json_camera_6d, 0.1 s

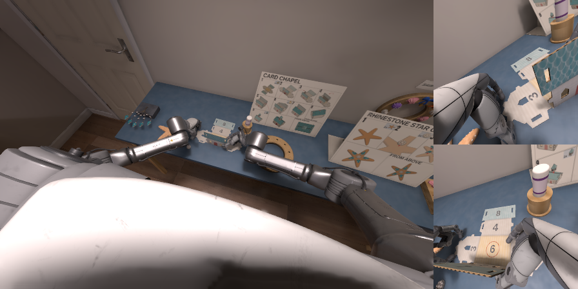R 51 -17 844, -80 31 51, 34 -47 82, 43, tips 12 10 130, 16 91 132, 7 47 80, -11 43 71. L -121 -72 905, 9 51 86, -34 83 -45, 33, tips 14 -17 124, 17 -85 126, 7 -47 80, -11 -44 71. Base. Head 18 61. Camera 763, 0 -48 -88
{"right": {"position": [0.051, -0.017, 0.844], "rotation": [-0.490, -0.830, -0.267, 0.342, -0.465, 0.816], "gripper": 0.043, "thumb": [0.012, 0.010, 0.130], "index": [0.016, 0.091, 0.132], "middle": [0.007, 0.047, 0.080], "ring": [-0.011, 0.043, 0.071]}, "left": {"position": [-0.121, -0.072, 0.905], "rotation": [0.938, 0.249, -0.243, -0.336, 0.825, -0.453], "gripper": 0.033, "thumb": [0.014, -0.017, 0.124], "index": [0.017, -0.085, 0.126], "middle": [0.007, -0.047, 0.080], "ring": [-0.011, -0.044, 0.071]}, "base": [0.000, 0.000, 0.000], "head": [0.321, 1.065]}

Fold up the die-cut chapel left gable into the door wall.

{"right": {"position": [0.052, -0.013, 0.849], "rotation": [-0.491, -0.835, -0.247, 0.345, -0.447, 0.825], "gripper": 0.047, "thumb": [0.012, 0.011, 0.131], "index": [0.012, 0.100, 0.131], "middle": [0.007, 0.047, 0.080], "ring": [-0.011, 0.043, 0.072]}, "left": {"position": [-0.123, -0.069, 0.909], "rotation": [0.938, 0.247, -0.241, -0.335, 0.822, -0.461], "gripper": 0.033, "thumb": [0.014, -0.016, 0.125], "index": [0.016, -0.085, 0.126], "middle": [0.007, -0.047, 0.079], "ring": [-0.011, -0.044, 0.071]}, "base": [0.000, 0.000, 0.000], "head": [0.319, 1.064]}
